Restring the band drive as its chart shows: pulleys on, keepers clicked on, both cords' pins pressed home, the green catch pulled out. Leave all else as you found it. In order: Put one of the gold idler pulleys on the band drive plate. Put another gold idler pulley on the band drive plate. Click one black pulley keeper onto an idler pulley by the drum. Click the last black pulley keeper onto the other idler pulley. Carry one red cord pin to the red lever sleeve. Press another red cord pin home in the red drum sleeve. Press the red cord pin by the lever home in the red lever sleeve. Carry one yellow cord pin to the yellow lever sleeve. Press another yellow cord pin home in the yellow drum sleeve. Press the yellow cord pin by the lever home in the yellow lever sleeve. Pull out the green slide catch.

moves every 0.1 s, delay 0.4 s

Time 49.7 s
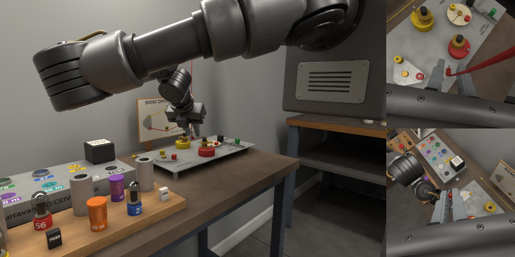C511 R498470443432571480472500596008e580432505 L500545445522576561594500467023e451498351

L500508500
L500503500
hold
hold
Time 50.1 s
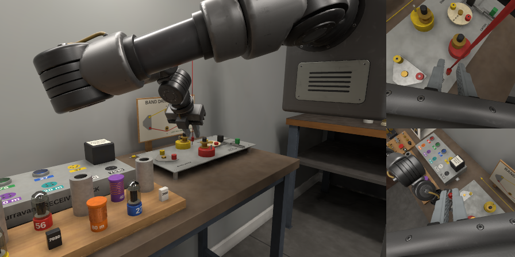C511 R498470443432571480472500596008e580432505 L500547445522576561594500467023e451499351

hold
hold
hold
hold
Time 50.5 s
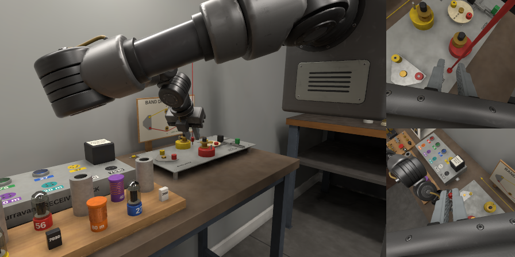C511 R498470443432571480472500596008e580432505 L500548445522576561594500467023e452501351

hold
hold
hold
L500500500500500500477
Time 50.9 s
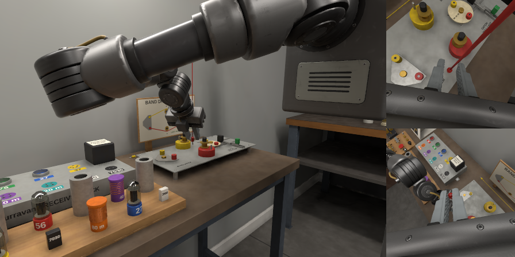C511 R498470443432571480472500596008e580432505 L500548445522576561594500467023e452501351

hold
hold
hold
hold
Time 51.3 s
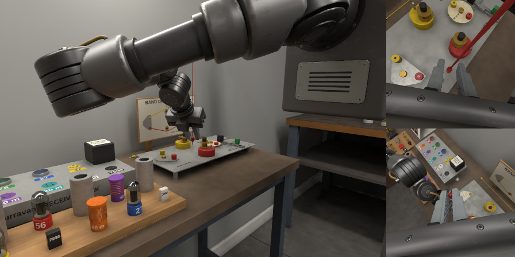C511 R498470443432571480472500596008e580432505 L500548445522576561594500467023e452501351

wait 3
R507503507 L499500498
R515507514500499500500 L496499495
R525513523500498500500 L494499493
R532518530500498500500 L492500492
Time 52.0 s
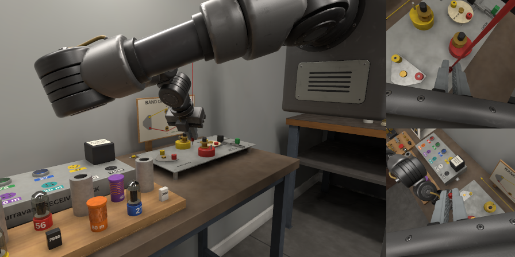C511 R498470443432571480472500596008e580432505 L500548445522576561594500467009e452501351

R534522533499497500500 L491501491
R534526532500497499500 L490501490
R532530530500497499500 L489501489
R529533527500497500500e539530523 L489501489
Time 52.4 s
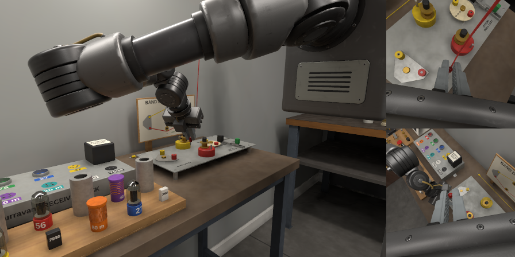C511 R506475450432571479470500595008e586436511 L498548443522576561594500467009e452500348

R527538525500497500500 L490501490
R524542522 L491502491
R521545520500498499500 L492503492
R518547517500497500500 L492504492
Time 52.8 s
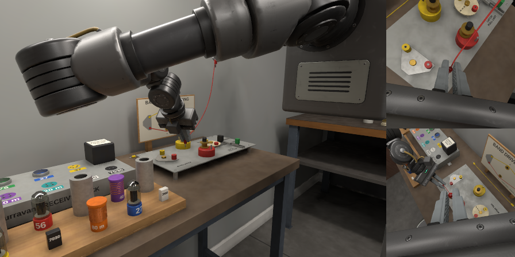C511 R520486464434571476466500594008e602448524 L493549438522576561594500467009e452499341

R515549514500498500500 L492504493
R513551512500498500500 L494505494
R510550510500498500500 L495505495
R509551509e521537497 L495506495
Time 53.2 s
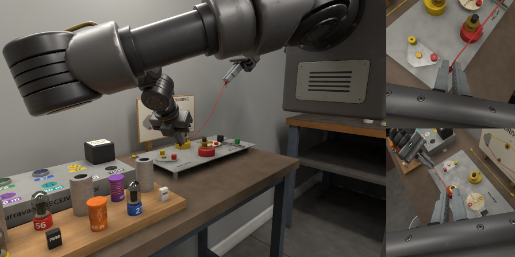C511 R530505473435571474463500593008e617464532 L489550434522576561594500467009e452498335

R507547507500499500500e519532496 L496506497
R506543505e517530495 L497506497
R504537503500499500500e513525495 L498506497
R503531502 L498506498
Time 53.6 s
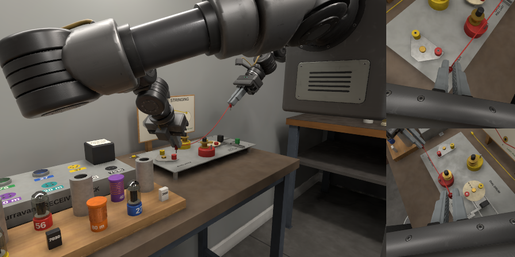C511 R535527478436571471460500592008e629482533 L486552432522576561594500467009e453498331

R502529502 L498507498
R501527501 L499507498
R500524500 L499507499
R500520500 L499506499
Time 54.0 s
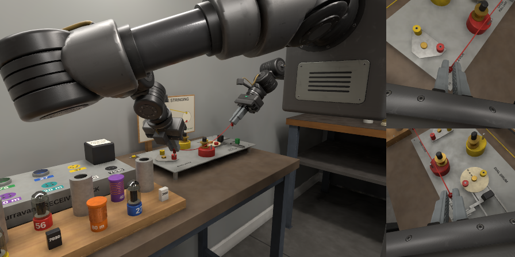C511 R537544480436571470458500591008e635495531 L485554431522576561594500466009e453499329

R500512500 L500504500
L500501501
R496500504 L497500504
R492499508 L493499507
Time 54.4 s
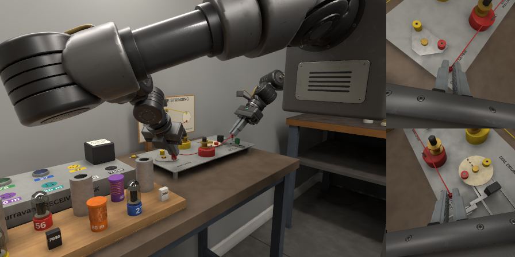C511 R538556480436571470458500591008e638503528 L485557430522576561594500467009e454500328

R489498511 L490498510
R489498511 L490498511
R490497510 L491497511
R491496509 L492496509
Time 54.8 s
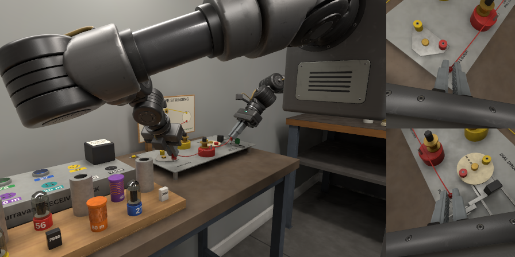C511 R537558481436571471458500591008e638505528 L484558431522576561594500467009e454500328

R492495508 L494495508
R493494506 L495495507
R496496503 L497497504
R498499501
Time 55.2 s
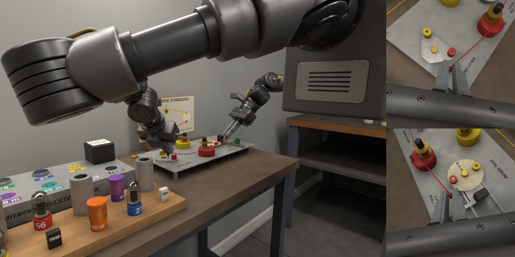C511 R532557486436571470458500591008e635504528 L479557436522576561594500467009e453500332

R500500500
hold
hold
hold
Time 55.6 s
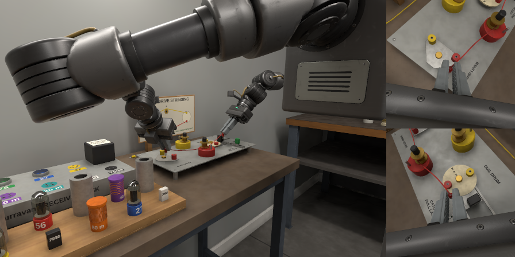C511 R530555488436571471458500591008e633502529 L478556438522576561594500467009e453500335

hold
hold
hold
hold
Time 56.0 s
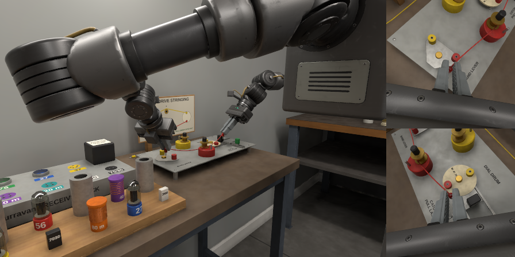C511 R530555488436571471458500591008e633502529 L478556438522576561594500467009e453500335

hold
hold
hold
hold
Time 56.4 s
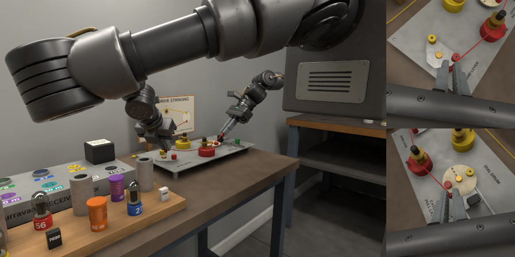C511 R530555488436571471458500591008e633502529 L478556438522576561594500467009e453500335

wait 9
R492500494 L506499508
R484500488 L513499516
R482503487 L514502518
R485505490 L511505514
R491509494 L507509508
R497512497 L504512503
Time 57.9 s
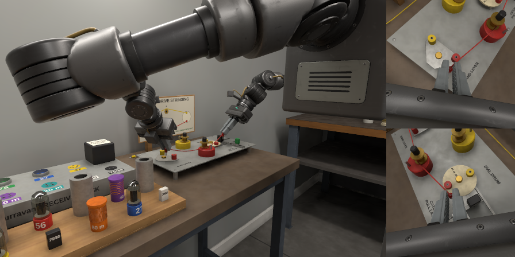C511 R529555487436571471458500591008e631503528 L479555439522576561594500467009e453500336

R500509500 L501511499
hold
hold
R500504500500499499500
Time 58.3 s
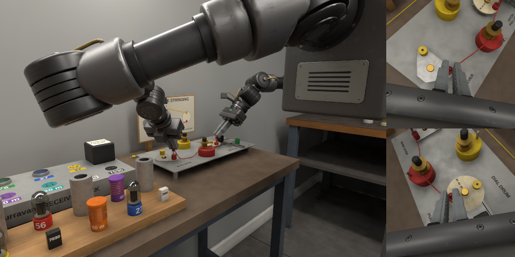C511 R522557483436571471458500591008e624505527 L483557446522576562594500467009e453504343

L500509498
L500508497
L500506497
L500505498
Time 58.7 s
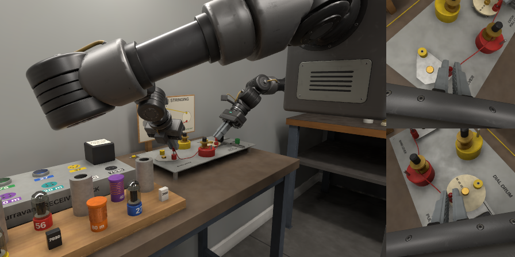C511 R522559483435570471458500591008e624506526 L484557446522575563594501467009e453504342

hold
hold
L501504498
L502504497
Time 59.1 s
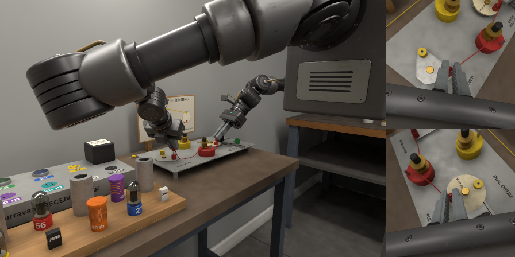C511 R522559483435570470458500591008e624507526 L484557446522575563594501467009e453504343

L501504496
hold
hold
L499505497
L499505498
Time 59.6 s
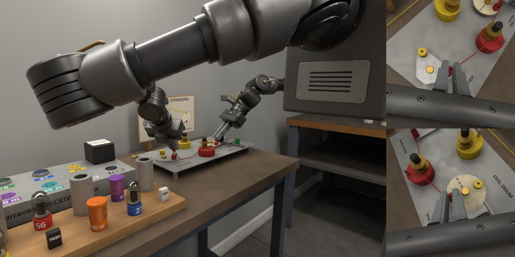C511 R522559483436570470458500591008e624506526 L484557446521575562594501467009e453504343

L498504498
L497505499
L496505499
L496504500
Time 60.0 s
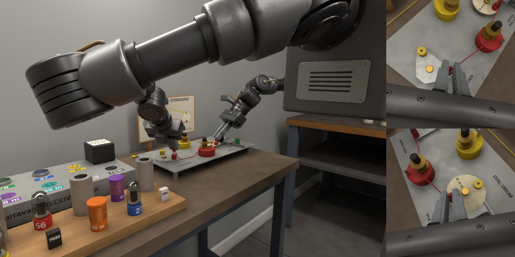C511 R522559483436570470458500591008e624506526 L484557446522575563594500467009e453504342

L496504501
L496504502
L497504503
L499504503
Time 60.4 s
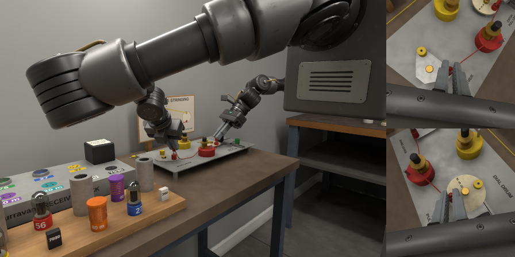C511 R522559483435570470458499591008e624507526 L484557446523575562594499466009e453504343

L501504502
L502503502
L503503502
L504503501
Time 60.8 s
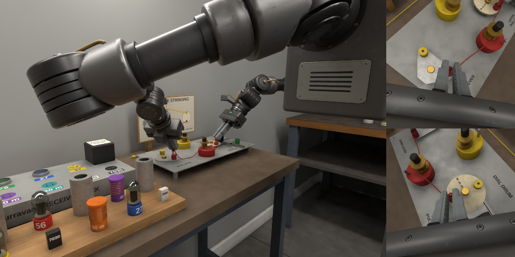C511 R522559483435570471458499591008e624506526 L483557446522576561594500466009e453504344

L503503500
L501504499
L500504499
L500505499
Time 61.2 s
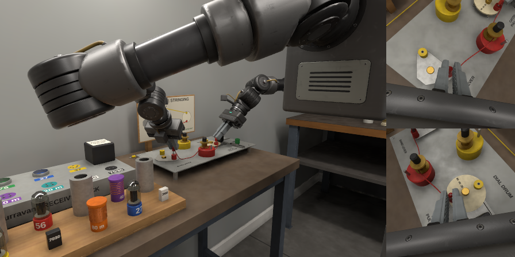C511 R522559483436571470458500591008e624506526 L483557447521576562594500467009e453504344

hold
R501503501
L500504499
hold
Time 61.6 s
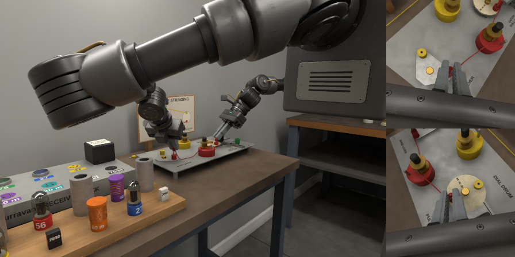C511 R522559483435570470458500591008e624507526 L484557447522575562594500467009e453504344

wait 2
L501504498
L501504496
L502504495499500500500
L501504495
L501504495
L500504495
L499505497
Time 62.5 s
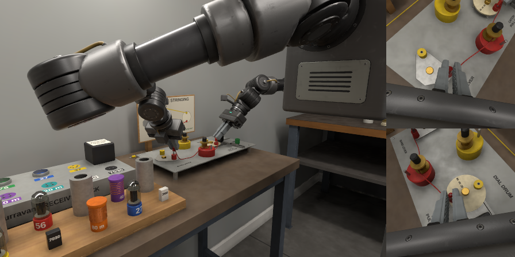C511 R522559483436570470458500591008e624507526 L484557446522575562594501467009e453504343

L497505498
hold
L496505498
L495504499
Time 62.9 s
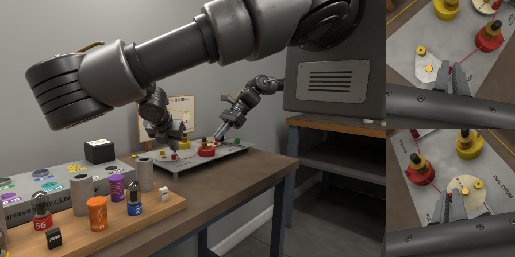C511 R522559483435570470458500591008e624507526 L484557445521575562594501467009e453504342

L494504500
L495504501
hold
L501502501
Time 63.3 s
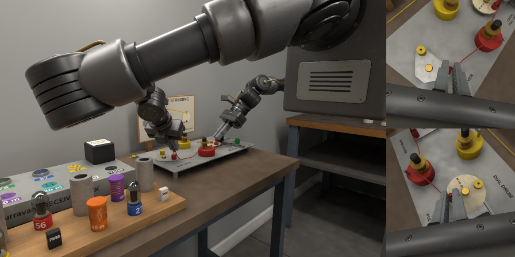C511 R522559483435570470458500591008e624507526 L484557445522575562594500467009e453504342

L502502500
L502503499
L501503500
L500503500
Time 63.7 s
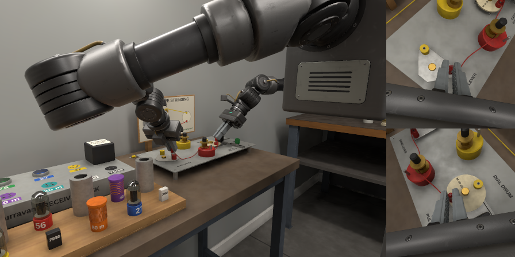C511 R522559483436571470458500591008e624506526 L482558445522576561594500467009e453504343

L500503501500500500500
L500503501
L500503500
hold
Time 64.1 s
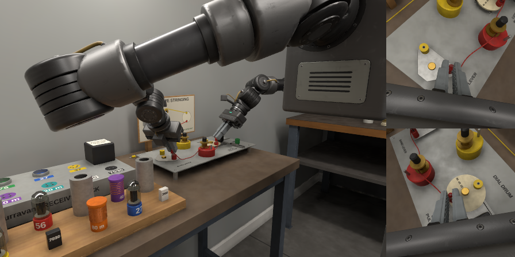C511 R522559483436571470458500591008e624506526 L482559445521576562594500467009e453504342

L501503501499500500500
L500503500
L500504500
hold
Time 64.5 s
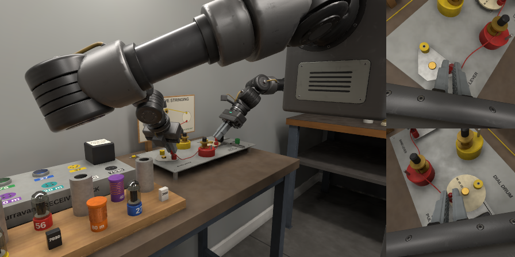C511 R522559483436571470458500591008e624506526 L482560445521576562594501467009e454505342

L500505500
hold
hold
hold
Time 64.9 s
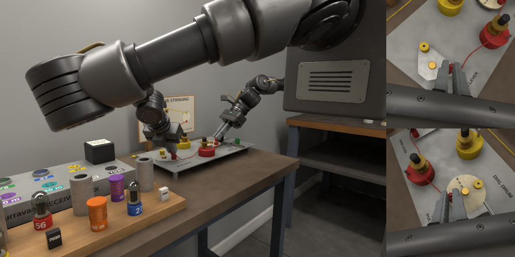C511 R522559483436570470458500591008e624506526 L482560445521576561594501467009e454505342

R499501501500500500500 L499501501500500500500
hold
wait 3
R499504501 L499504501
R499508502 L499508501
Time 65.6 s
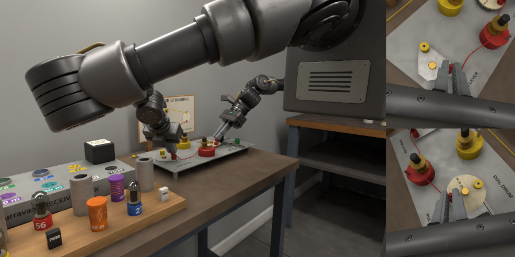C511 R522559483435570470458500591008e625507526 L482560445521576562594501467009e454505342

R499512502 L499512501
R498514503 L498515502
R498512503 L498516502
hold
R498511503
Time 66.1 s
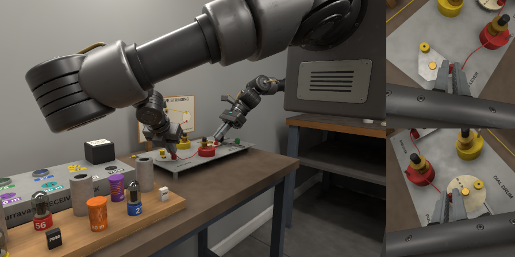C511 R522559483435570470458499591008e625507526 L482560445521575563594501467009e454505342

hold
R498510503 L498512501
R499504501 L499507501
R500498500501500498510 L500501500497500500510
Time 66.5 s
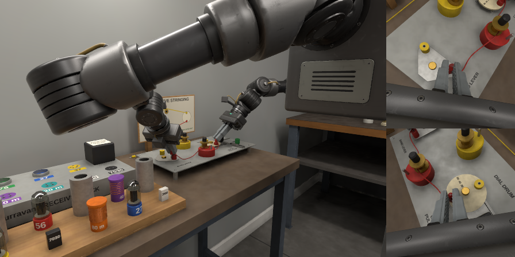C511 R522560483434569470458499591008e625508525 L482561445521575563594501467009e454506341

R500497500 L500500500
hold
hold
R501497499 L501497499
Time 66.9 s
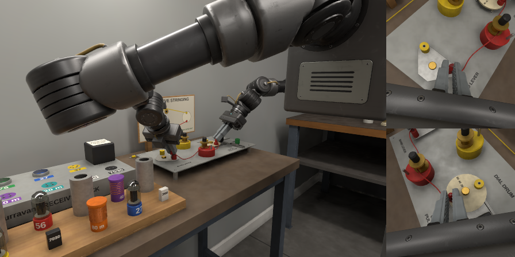C511 R522560483435570470458499591008e625508526 L482561445521575562594501467009e454506341

R500491500500501499500 L500491500
R499485501500502497482 L499485500498499500481
R499485500501505493500 L500485500494496501500
R500489500502509489500 L502488500490493501500
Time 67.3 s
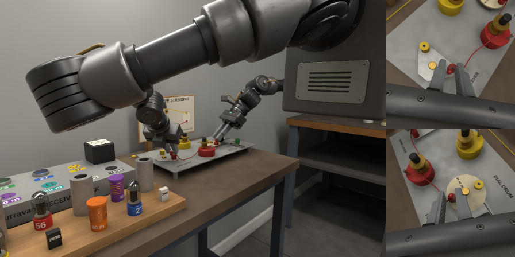C511 R522559483435570470458499591018e625507526 L482560445521576561594501467019e454505342

R500494499502510487500 L502494500488492501500
R500498500502511486500 L501498500488492502500
R500501501502511486500 L501500501488492502500e497483533
R500502500503511486500 L502501500488492501500e497477533
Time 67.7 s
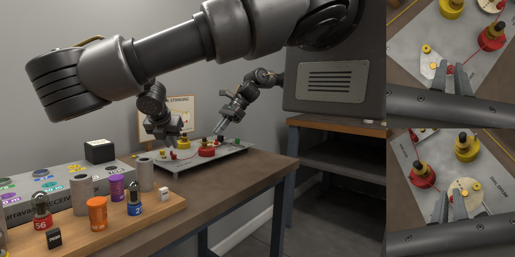C511 R522554483439575474463502593003e621502527 L482555445518580558596500471007e452502345

R501501499503511486500e463474492 L502501499487493501500e498474533
R501501499502511486500e464469491 L502501499487493502500e500475534
R501501500502511486500e465468489 L501500500488492502500e503474534
R501501500503511486500e466470486 L501500499488492502500e504474532
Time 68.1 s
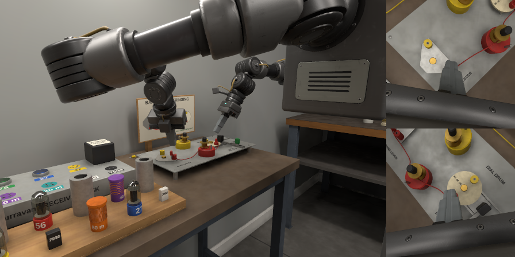C511 R522553483452586485479505598000e608494526 L483554445510589544598497483000e451496358

R501501499503511486500e467472483 L502501499488492502500e506477532
R501503499502510487500e470477482 L502503499488492502500e508482531
R501506499502508490500e477484485 L502506500490494501500e508485526
R501509500501505493500e484492489 L501509500494496501500e506493517
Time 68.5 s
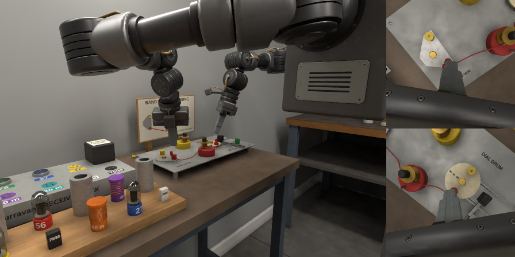C511 R522553483469595495496504600000e593482523 L483554445504596528600498495000e450485372

R500511500500503496500e491498493 L500512500497498500500e503499508
R499513500e495501496 L500513500499500500500e502500505
R499513500e497502498 L500512501e501502502
R499511501e499501499 L499514501e501502502
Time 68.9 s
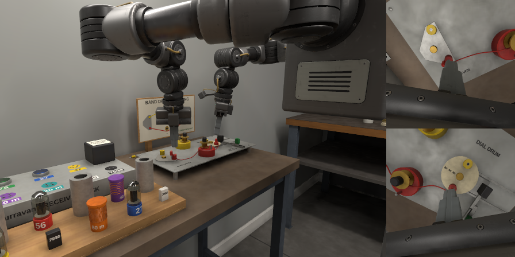C511 R522555482485599501510500600000e581473516 L484556444500599513600500505000e454476384

R499514502e497502498 L498518502e501505502
R498517503e498504498 L497521502e501506502
R498518503e499506499 L497521502
hold
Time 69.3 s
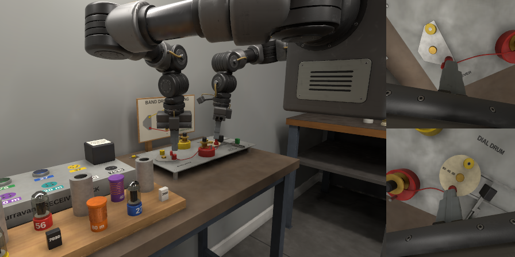C511 R522559482487599502512500599000e578472514 L484559444499599512600501506000e454475387

R498518503499499498500 L497521502
hold
hold
R497521503 L497522503
